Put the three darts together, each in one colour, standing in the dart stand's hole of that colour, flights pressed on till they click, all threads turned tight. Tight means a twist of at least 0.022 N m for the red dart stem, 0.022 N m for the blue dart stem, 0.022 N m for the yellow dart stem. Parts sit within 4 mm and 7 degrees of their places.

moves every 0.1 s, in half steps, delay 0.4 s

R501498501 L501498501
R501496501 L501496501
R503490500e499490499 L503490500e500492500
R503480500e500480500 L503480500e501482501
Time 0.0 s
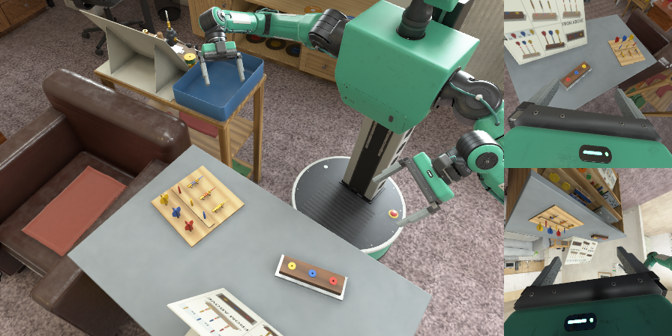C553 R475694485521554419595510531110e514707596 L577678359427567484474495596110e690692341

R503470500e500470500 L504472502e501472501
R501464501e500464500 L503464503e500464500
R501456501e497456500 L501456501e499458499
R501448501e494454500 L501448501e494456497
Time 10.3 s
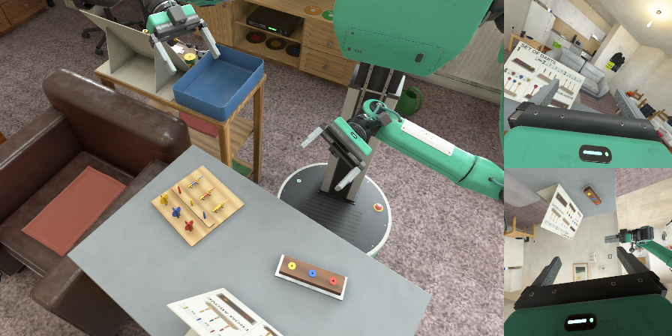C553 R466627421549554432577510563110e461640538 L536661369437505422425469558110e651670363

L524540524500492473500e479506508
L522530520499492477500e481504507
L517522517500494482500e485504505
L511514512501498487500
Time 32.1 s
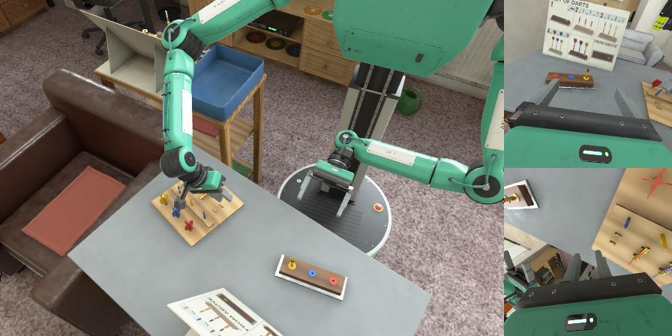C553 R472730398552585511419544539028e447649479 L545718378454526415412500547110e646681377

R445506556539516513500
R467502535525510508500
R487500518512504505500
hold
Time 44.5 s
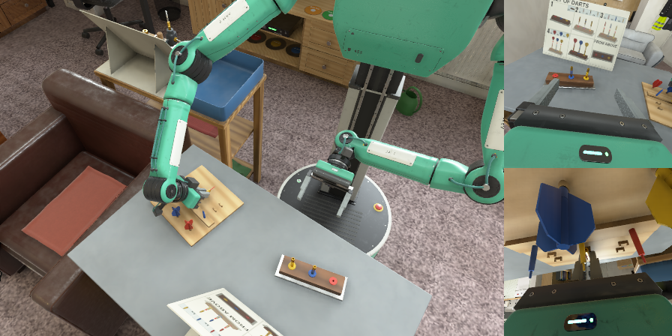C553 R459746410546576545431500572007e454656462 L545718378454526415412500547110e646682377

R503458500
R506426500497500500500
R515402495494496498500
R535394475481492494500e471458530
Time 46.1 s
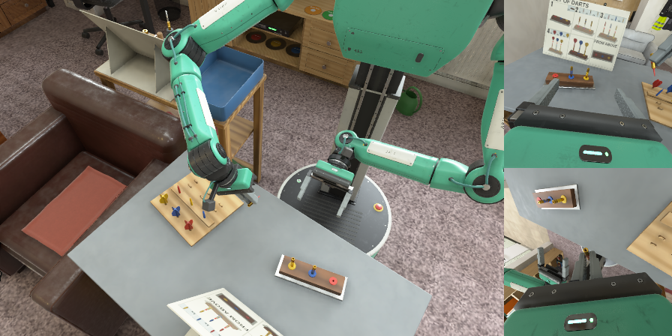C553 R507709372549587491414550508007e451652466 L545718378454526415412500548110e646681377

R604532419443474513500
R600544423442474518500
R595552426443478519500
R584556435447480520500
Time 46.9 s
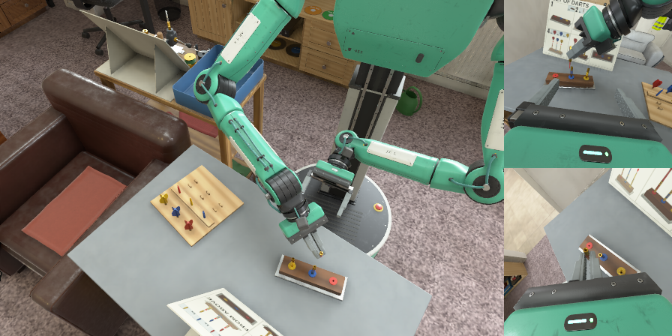C553 R549724339546569445417512446007e475672449 L545718378454526415412500547110e646681377

hold
hold
hold
R501500501
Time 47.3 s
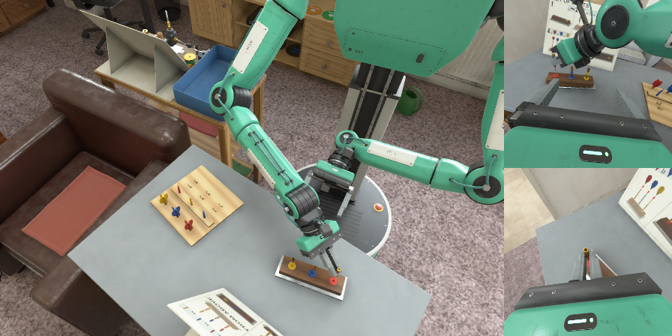C553 R555730335545564437419500442007e483677447 L545718378454526415412500547110e646681377

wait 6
R500498503
hold
hold
hold
R500508503
R497516503
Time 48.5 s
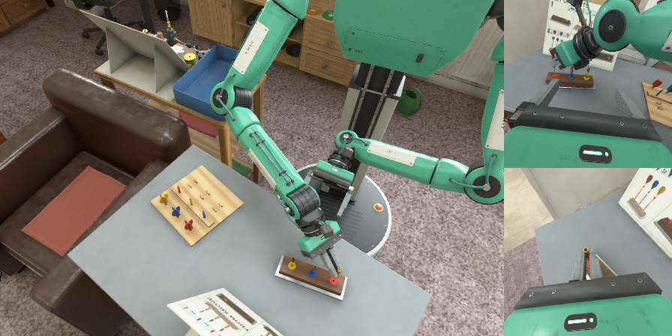C553 R554730335545564438419500442007e483677447 L545718378454526415412500547110e646681377

R499514501
R501508501
R501508501
R501510501
hold
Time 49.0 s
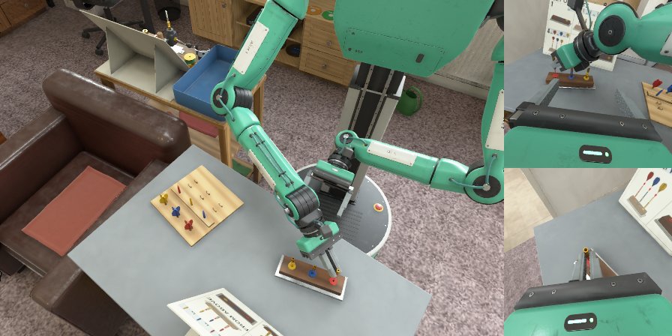C553 R554733335545564438419500442007e483678447 L545718378454526415412500547110e646681377

hold
hold
R501506501
R501514501
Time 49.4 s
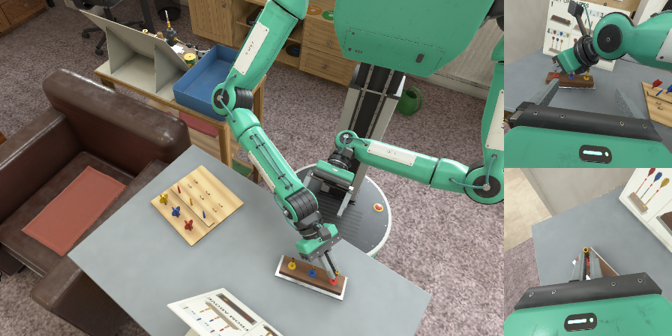C553 R554735335545564438419500442007e484678447 L545718378454526415412500547110e646681377

R501516501
R500514503
R500510503
hold
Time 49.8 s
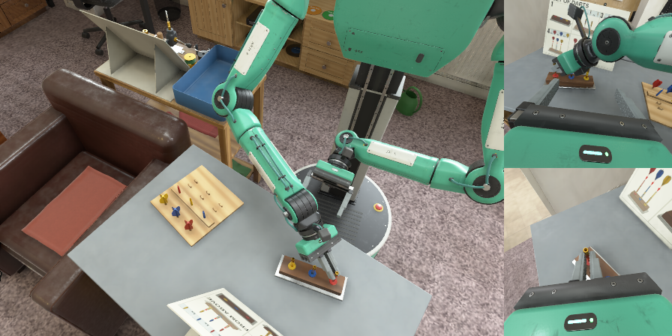C553 R554737335545564438419500442007e484678447 L545718378454526415412500547110e646681377

R501502501
hold
hold
R500500503500498500518
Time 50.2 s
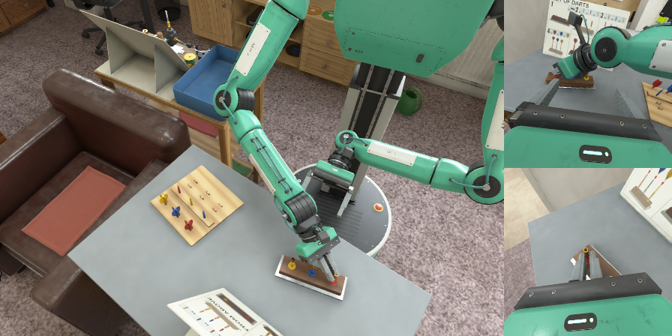C553 R554739335545564438419500442007e485679447 L545718378454526415412500547110e646681377

hold
hold
hold
hold
hold
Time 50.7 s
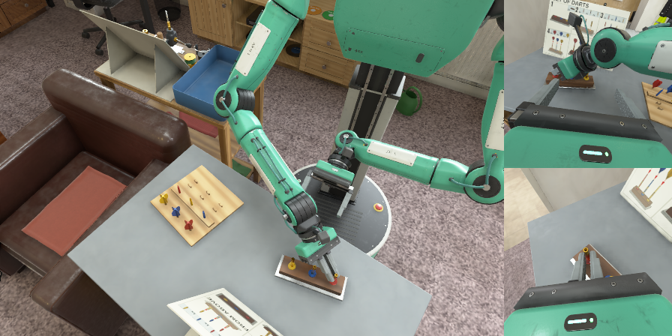C553 R554739335545564438419500441025e484678447 L545718378454526415412500548110e646681377

R501478501
R499458504500500503500 L500500500500500500488
R485438511500498506500 L495504490
R466430523504492511500 L487508475500500500468
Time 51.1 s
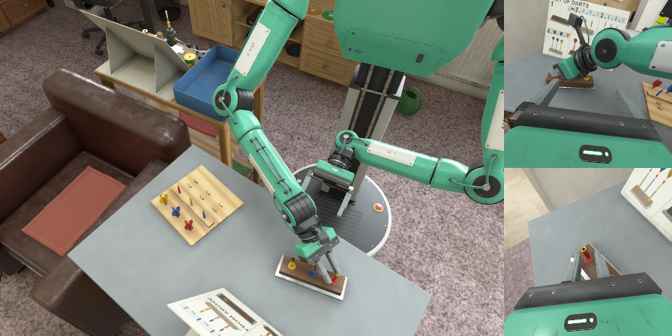C553 R554739335545564438419500441025e484678446 L545718378454526415412500548110e646681377

R432452544507484519500 L473518455
R402486563509476529500e409426518 L463528436500500500465
R387504573509472532500 L457540422
R384504574509472532497 L455548421500500500485
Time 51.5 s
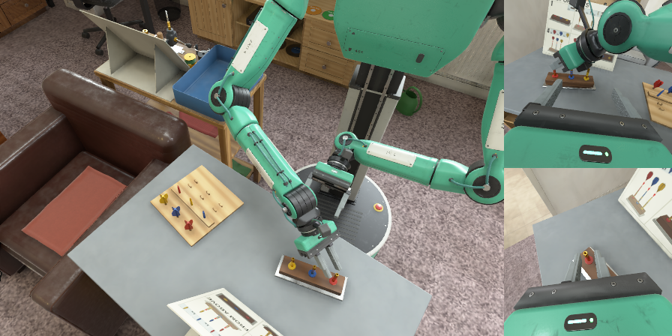C553 R550727337544567440421497439025e478674448 L543719375454526415412500547077e646681376

R387506573511472533497 L460548427e461490492
R387506573512470532500 L468540440501500501496
R387506573513470530500 L480528459
R385508572513470530500 L489518477
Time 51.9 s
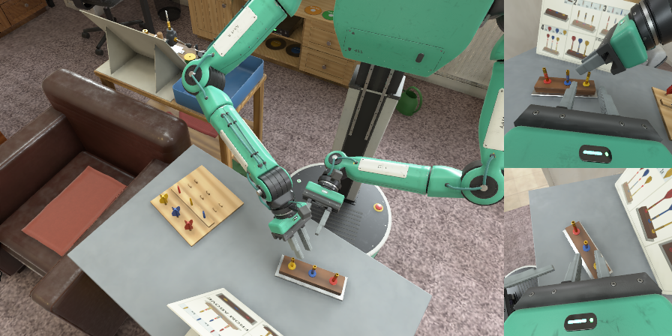C553 R524726353536581453438484423022e460659455 L533729357455526415412500547031e640679375

R385510572513470530500 L496508489
R386510575515470529500
R385510572516468527500
R385512572516468527500e478458528
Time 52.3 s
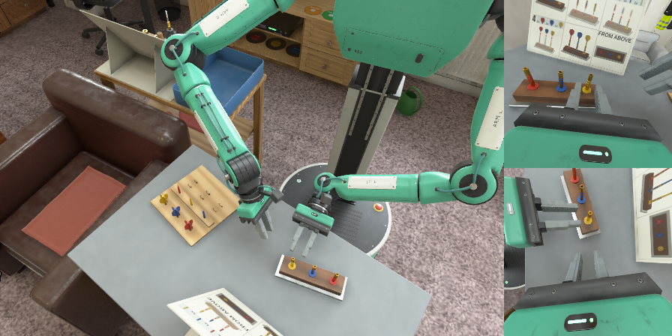C553 R499728369525591468461479410022e448646463 L529735349455526415412500547027e634678375

R387512571518468524500e480458525
R390512570520468520500
R398512567518468519500
R410510559517472517500
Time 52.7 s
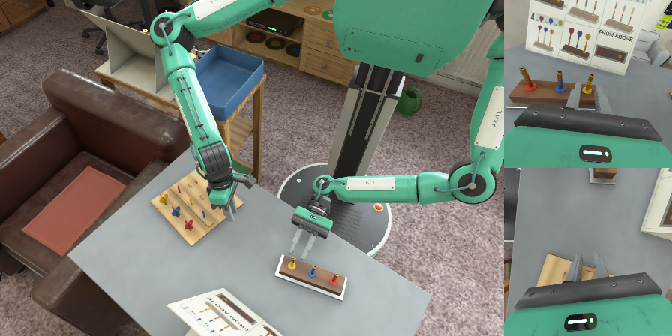C553 R473731384512598483487485402022e442636472 L529735348454526415412500547027e634678375

R437504541512482513500
R463502523507488507500
R484500512
hold
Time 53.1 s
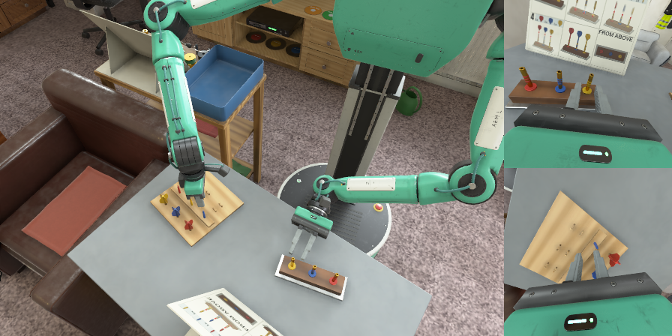C553 R454733396503600496508496400022e440631478 L528735348454526415412500547027e634678374

hold
hold
hold
hold
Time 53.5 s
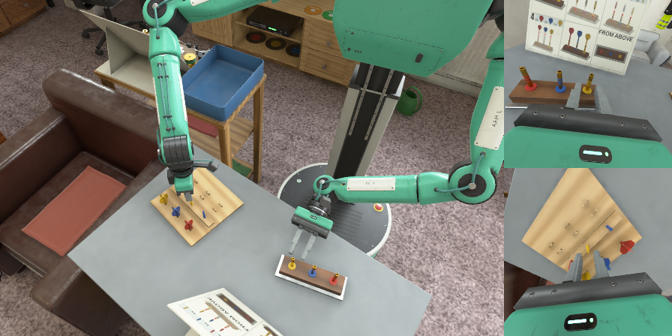C553 R449734399500600500514500401022e439630479 L529735348454526415412500547027e634678374

hold
hold
R503496500
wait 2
R504498501
R504500501500500503496
R504514501
R504528498
R504534498
R503530500
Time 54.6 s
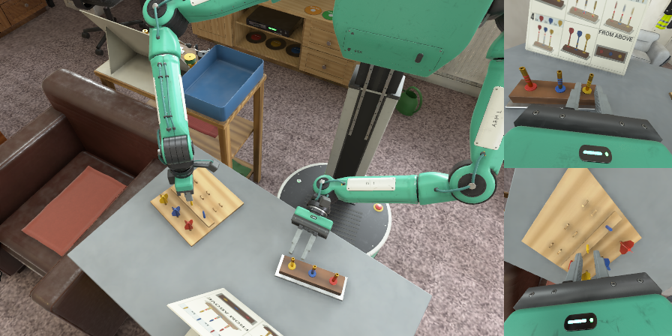C553 R449734399499600500514500401018e439630478 L529735348454526415412500547027e634678374

R501516501
R501504501
hold
hold
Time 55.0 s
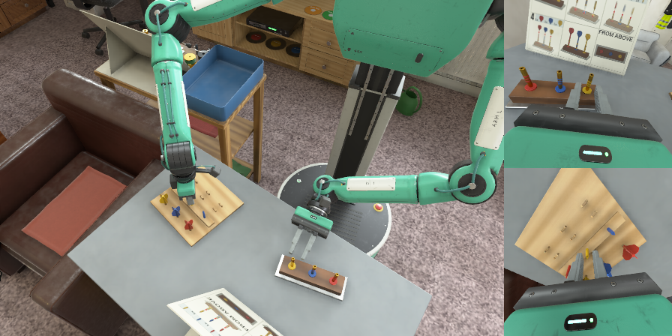C553 R449741399500600500514500401018e441634476 L528735348454526415412500547027e634678374

hold
R503502503
R502508504501500499500
R502508504
R503506500
hold
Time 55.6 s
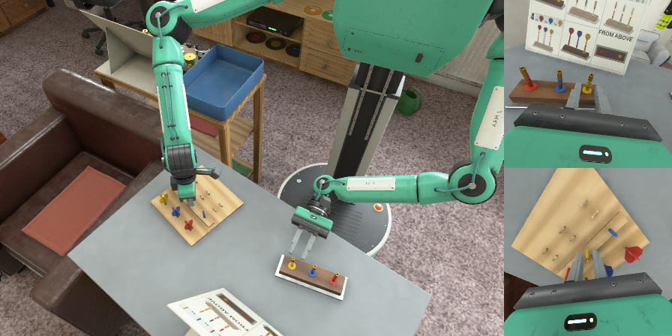C553 R449742399499600500514500401018e441634476 L529735348454526415412500547027e634678374

hold
R503496503499500501481
hold
R501498501500500500500
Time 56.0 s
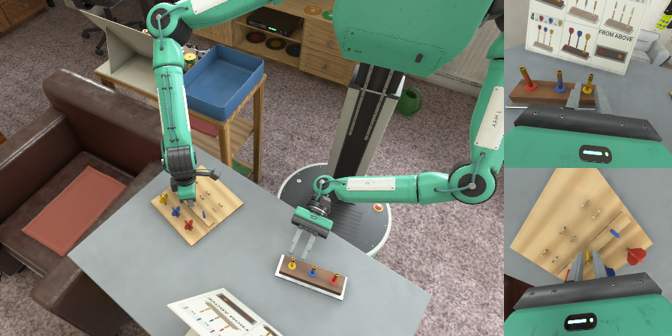C553 R449744399500600500514500401018e441635475 L529735348454526415412500547027e634678374

hold
hold
R501494501
R501490501
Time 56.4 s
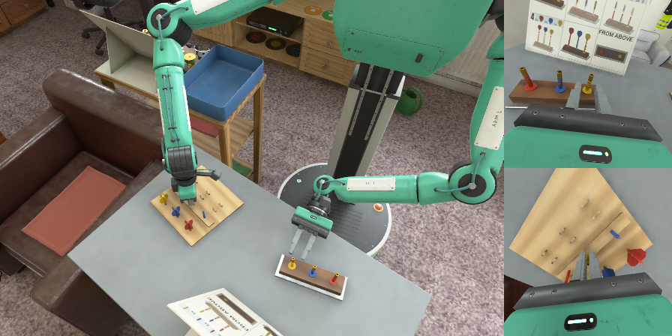C553 R449744399500600500514500401005e441635475 L529735348454526415412500547027e634678374

R501484501
R501482501
R504480501
R504480501
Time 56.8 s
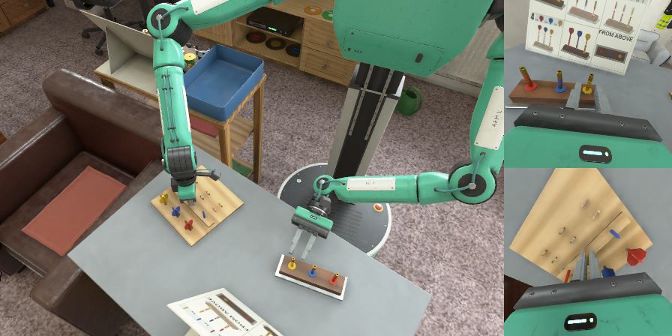C553 R449743399500600500514500401005e441635476 L529735348454526415412500547027e634678374

R501486501
R501492501
hold
hold
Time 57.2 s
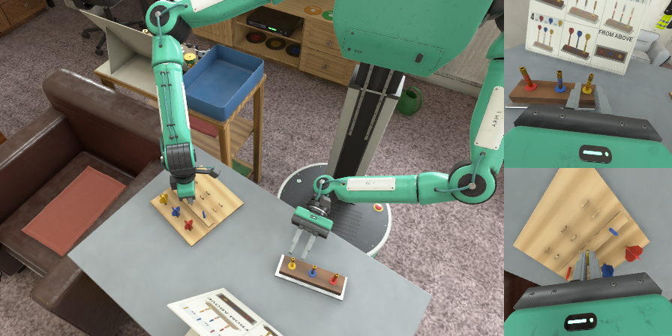C553 R449740399500600500514500401005e440633477 L529735348454526415412500547027e634678374

hold
R504480501
R511460496500496500500
R535450478500480500500e496484483
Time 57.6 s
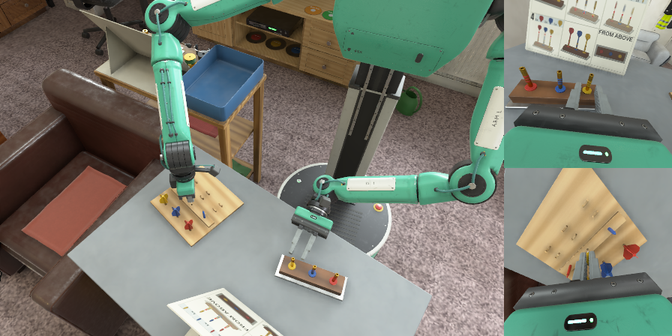C553 R449739399500600500514500401005e440633477 L529735348454526415412500547027e634678374

R567450455500462500500e500492460
R591460436501448501500e509506436
R603470429501442501500e516514421
R609476425500438500500e522516415
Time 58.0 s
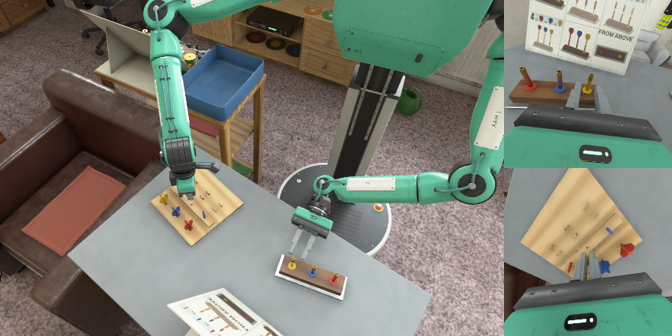C553 R452732397500600500520500402005e440630477 L528735349454526415412500547027e634678374

R610476427500438500500e528516408
R610476427499438501500e534514404
R610474427497438500500e541512403
R610476427500438500500e548508401
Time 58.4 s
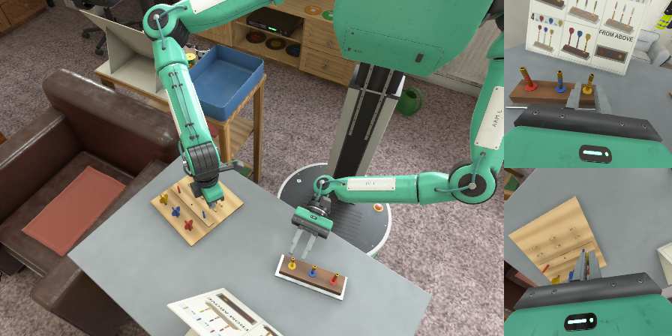C553 R473725382500600501558500419005e443632461 L529735348454526415412500547027e634678375

R609474425500438500500e553504400
R609468425499438501500e558498402
R606470431499438501500e561494407
R596496440500440500500
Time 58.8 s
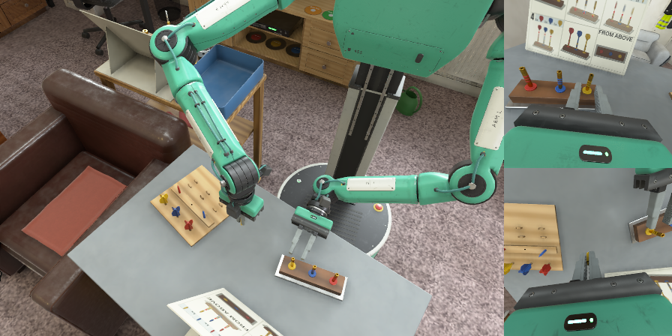C553 R496721366500600500589500454005e451634441 L529735348454526415412500547027e634678375

R581526451499444499500
R555536468499458499500
R530528484497476500500
R512514495499490501500
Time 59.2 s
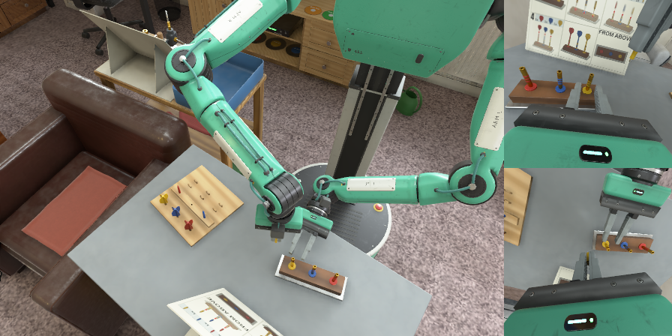C553 R520718349500600501600500505005e464634421 L529735348454526415412500547027e634678375

hold
R501498501500500500500
hold
hold
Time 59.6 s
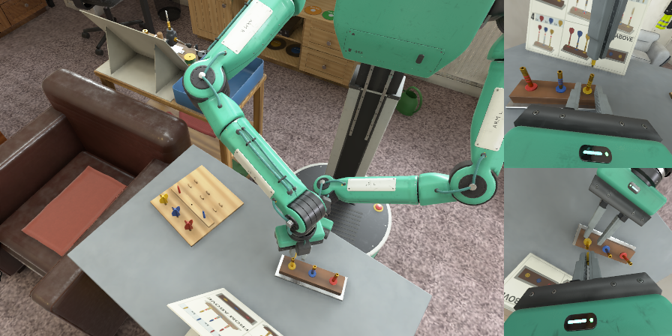C553 R526723346499600500598501521005e472637415 L529735348454526415412500547027e634678374

hold
hold
R499498504
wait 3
R500502503 L497502495
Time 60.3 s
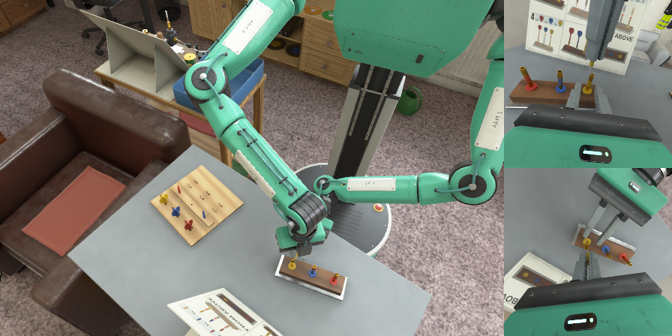C553 R526723346500600500598500521005e472637415 L529735348454526415412500547027e634678374

R497508503 L491504486499500499497
R496510504 L486504480
R495510506 L486500477
R498508506 L490498478
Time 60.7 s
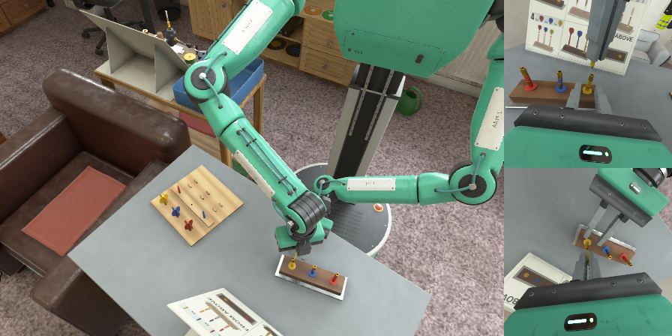C553 R526723346500600500598500521005e472637415 L528735348454526415412500547027e634678375

R500506503 L493498483
R503504500 L497498492
R503504500
R503504503
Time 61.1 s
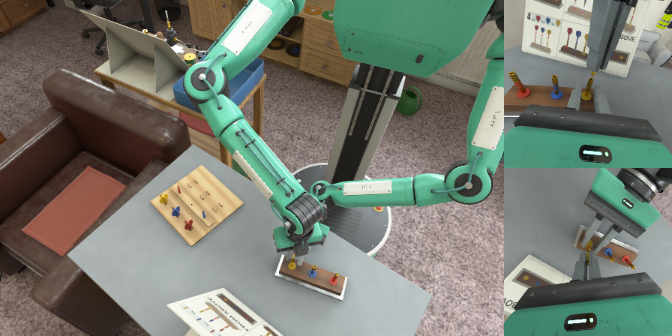C553 R525726347500600500598500521005e471639416 L525736342455526415412501547024e631677374

R502506504
R503508500
R503502497
hold
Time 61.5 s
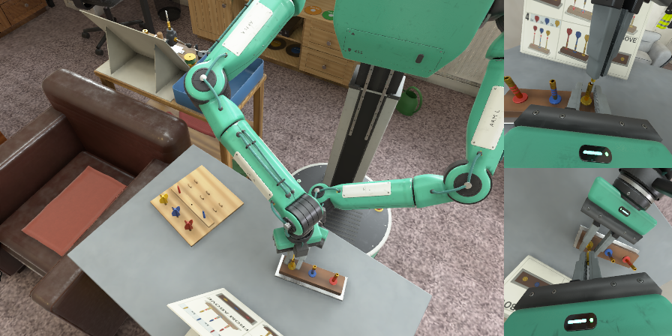C553 R525727347500600500598500521005e472639416 L525736342455526415412500547024e630677374

R501504499
L501500501500500500477
hold
L501498501
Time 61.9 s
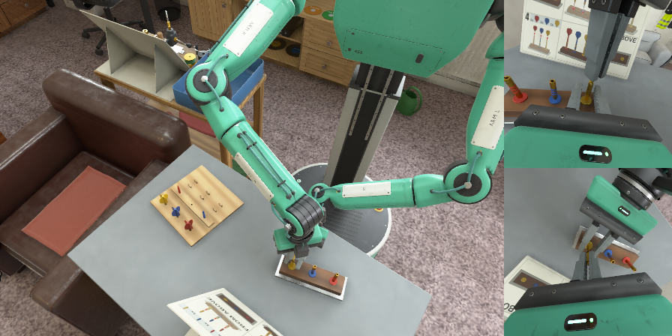C553 R525727347500600500598500521005e473639416 L525736342455526415412500547024e630677374

hold
hold
hold
R499502501500546500500
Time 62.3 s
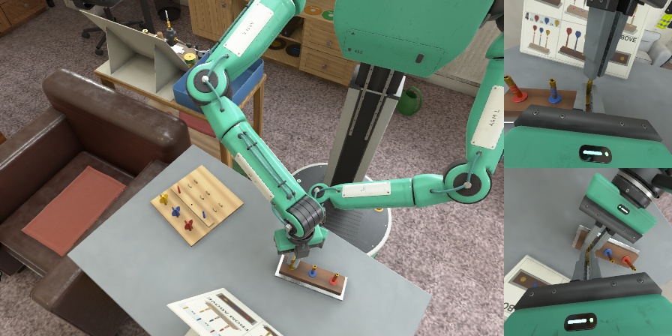C553 R526727346500600500598500521005e473639415 L525736342455526415412500547008e630677374

R499502501500592500500
R499502501500610500500e505518510
R499502501500612500500
R497502503500612500500
R497502503500612500500
R497502503501612501500
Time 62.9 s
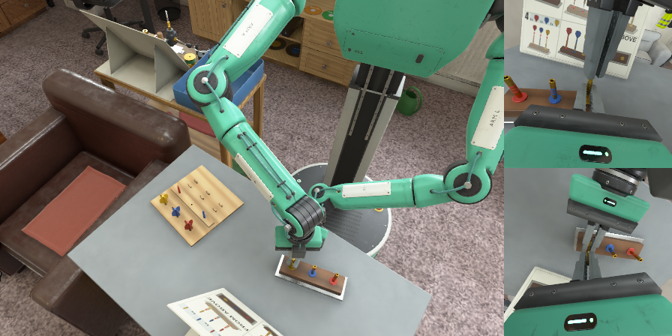C553 R526727346500600500595500469005e473642417 L525736342455526415412501547008e630677374

R496502504501612501500e509522508
R496502504501614501500
R496502504501614501500
R496502504501612501500
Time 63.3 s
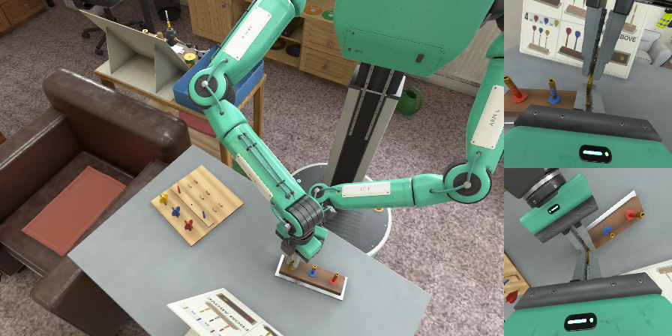C553 R526727346501600500550499414005e474648420 L524736342454526415412501547008e630677374

R495502506501612501500e510526509
R495502506503612500500e512524511
R495502506503612500500e513526512
R496502507503614500500
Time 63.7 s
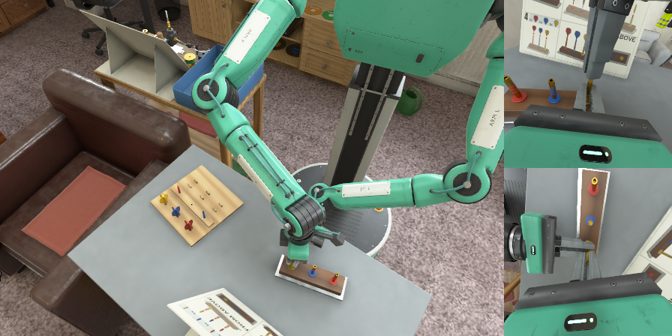C553 R526727346500600499470499405005e476653422 L524736342454526415412501548008e630677374

R496502507503614500500
R499502507503612500500
R499502507503612500500
R499502507503612500500e522528511
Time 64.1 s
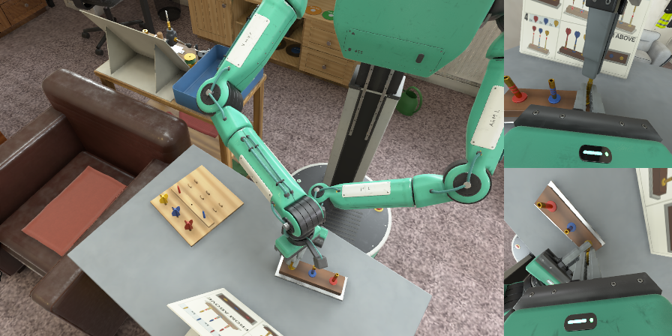C553 R526727346501600499409500458005e478659425 L524736342454525415412501548008e630677374

R499502507503612500500
R499502507503612500500
R500502506501612499500
R500502506501612499500e532530512
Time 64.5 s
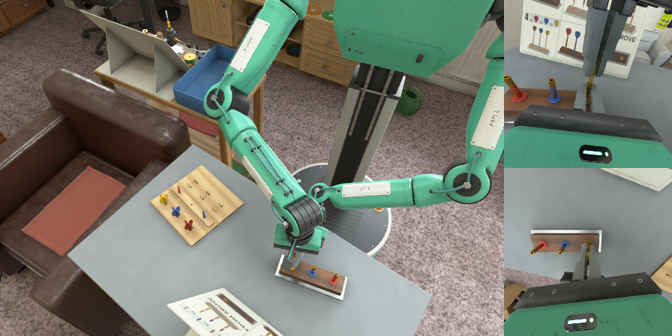C553 R526727346500600499408501539005e483665428 L524736342454525415412501547008e630677374

R500502506503612500500
R500504506503612500500
R500504506500604500511e537526509
R499504504500566500500 L501498499500500500500
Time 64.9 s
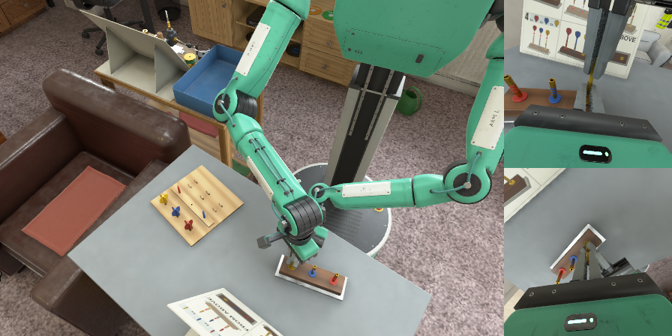C553 R525727346500600499477501597005e489672432 L525736342454526415412500547008e630677374

R500502503
R501498501500504500500
R501496501500494500500
R501496501500454500500
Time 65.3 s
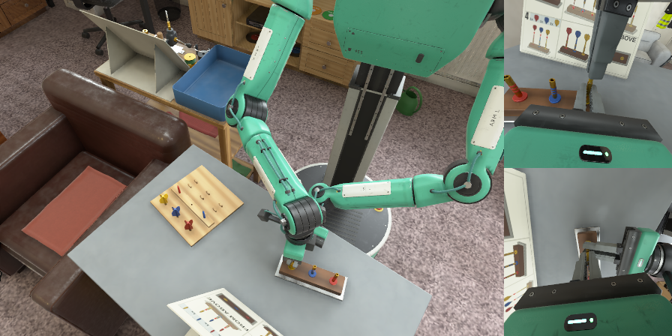C553 R525728347500600500544500590016e495678434 L525736342454526415412500547008e630677374

R500498500500412503500
R500498500500392503500
R501496501500388500500e462466480
R501496501500388500500
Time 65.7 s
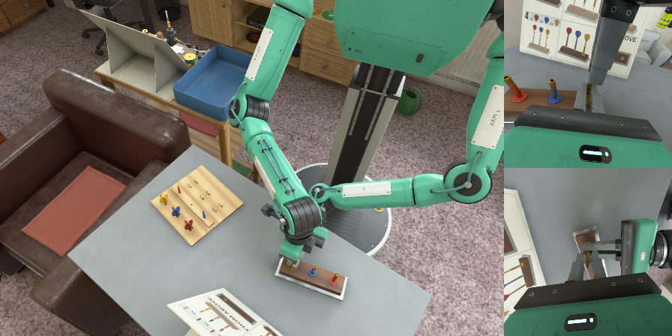C553 R525728347500600500532500595016e494677434 L525736342454526415412500547008e630677374

R501498501500390500500
R504498501500390500500
R501498501500390500500e476464482
R501498501499388501500
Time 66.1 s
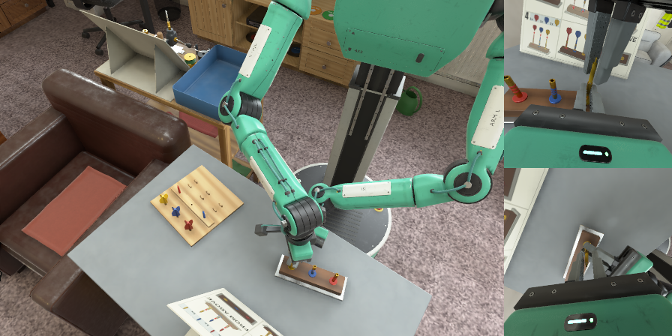C553 R525728346499600500452500588016e486670431 L525736342454526415412500547008e630677374

R501498501499388501500
R501498501501388501500
R501496501501390501500
R501498501500390500500e485468481
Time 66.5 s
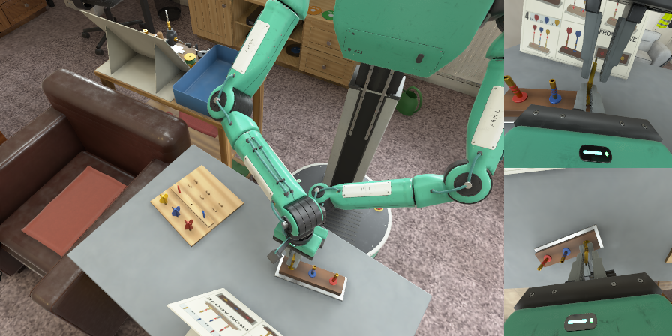C553 R525728346500600500403500524016e481663428 L525736342454526415412500547008e630677374

R503498503500388500500
R501496501499388501500
R501496501499390501500
R501498501499390501500
